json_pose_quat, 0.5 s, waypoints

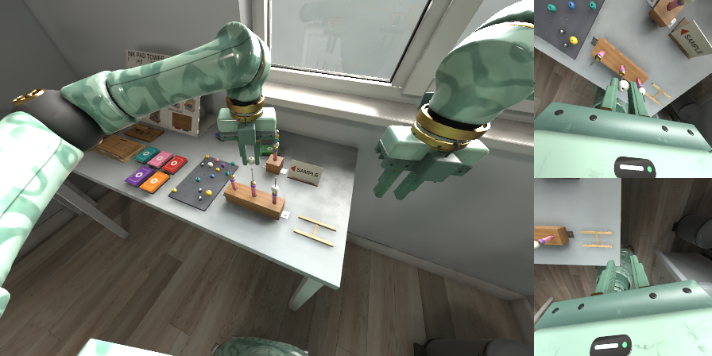R 440 -188 212, 0 1 -100, 0 -100 -1, 26. L 521 95 182, 1 0 -100, 17 -98 1, 19. Base. Camera 206 11 475, 66 9 -74, 14 -99 0
{"right": {"position": [0.440, -0.188, 0.212], "rotation": [0.003, -1.000, 0.000, 0.002], "gripper": 0.026}, "left": {"position": [0.521, 0.095, 0.182], "rotation": [0.002, 0.996, 0.087, 0.005], "gripper": 0.019}, "base": [0.000, 0.000, 0.000]}

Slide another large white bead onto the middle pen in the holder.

{"right": {"position": [0.440, -0.188, 0.213], "rotation": [0.002, -1.000, 0.000, 0.002]}, "left": {"position": [0.515, 0.094, 0.171], "rotation": [0.003, 0.996, 0.086, 0.005], "gripper": 0.015}}
